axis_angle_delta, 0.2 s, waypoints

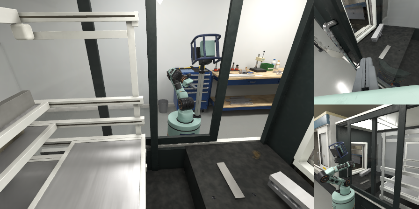R 217 36 496, 69 62 -37, 67 -74 0, 0. Camera 1384 -370 939, -90 6 -43, 7 100 -1

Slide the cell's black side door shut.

position: -0.2 -7.2 -0.4; rotation: -0.06 0.04 -1.00 7.5
